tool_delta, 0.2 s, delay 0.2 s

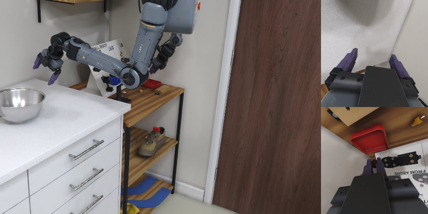R -2 681 2292, -39 78 49, -72 8 -69, 15. L -499 545 1667, -48 83 30, -73 -56 39, 94. Base. Camera 787, 3 37 93, 100 -7 0

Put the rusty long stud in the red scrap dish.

R510494516501498515485 L500500500500500500500 B500500500
